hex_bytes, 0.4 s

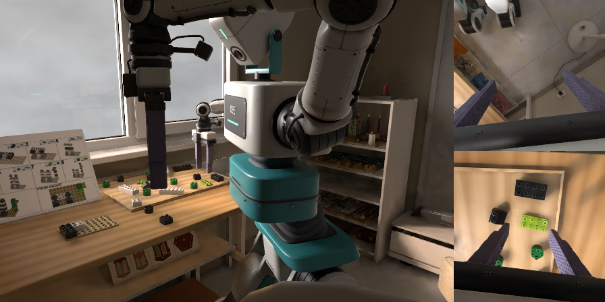R -100 388 1393, 0 100 -1, 59 -1 -81, 76. L -120 151 538, 0 100 0, 25 0 -97, 128. Base. Camera 467, 0 22 98, 100 0 0

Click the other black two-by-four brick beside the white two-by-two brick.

A647568CF80C7FE81B68B800800800800800800000800800800
